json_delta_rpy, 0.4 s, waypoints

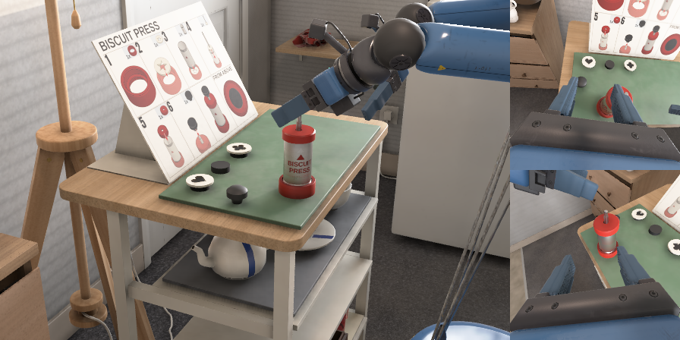R 388 85 160, 43 71 -56, 86 -52 0, 71. L 473 225 191, 75 -24 -61, -30 -95 0, 56. Base. Camera 273 1286 579, 22 -88 -42, -97 -24 0

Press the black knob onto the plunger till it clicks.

{"right": {"position": {"x": 0.3, "y": 0.2, "z": -0.1}, "rotation": {"roll": 0.0, "pitch": 0.1, "yaw": 0.0}}, "left": {"position": {"x": 58.7, "y": 9.8, "z": -61.7}, "rotation": {"roll": 1.9, "pitch": 6.5, "yaw": 0.0}}, "base": {"forward": 0.0, "left": -0.1, "turn_left": 0.0}}
